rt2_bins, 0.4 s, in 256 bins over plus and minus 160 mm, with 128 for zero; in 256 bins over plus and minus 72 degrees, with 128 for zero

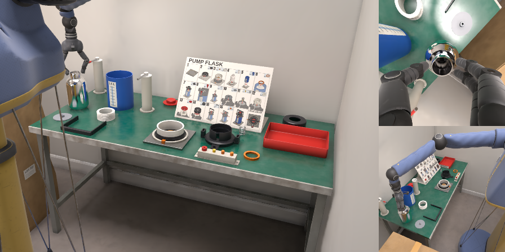R 826 292 221, 0 0 -100, -58 82 0, 60, tips 0 -42 176, 15 41 178, -15 41 178. Base. Camera -837 -968 846, 85 30 -43, 34 -94 2

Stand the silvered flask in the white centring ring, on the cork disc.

0 128 128 120 128 128 128 204 128 140 128 128 117 128 128 117 128 128 128 128
